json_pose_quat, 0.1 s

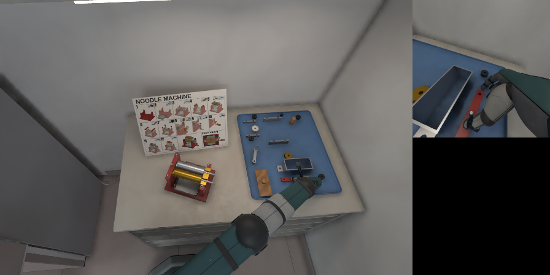R 119 -781 24, 45 -16 -88, -56 -81 -14, 54, tips 15 -1 124, 16 93 126, 6 44 74. Base. Camera 54 -191 1012, 43 -30 -85, -57 -82 0
{"arm": {"position": [0.119, -0.781, 0.024], "rotation": [0.005, 0.920, -0.306, 0.246], "gripper": 0.054, "thumb": [0.015, -0.001, 0.124], "index": [0.016, 0.093, 0.126], "middle": [0.006, 0.044, 0.074]}, "base": [0.000, 0.000, 0.000]}

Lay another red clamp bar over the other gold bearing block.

{"arm": {"position": [0.121, -0.781, 0.021], "rotation": [0.001, 0.920, -0.307, 0.245], "thumb": [0.015, 0.002, 0.124], "index": [0.014, 0.092, 0.125]}, "base": [0.000, 0.000, -0.001]}
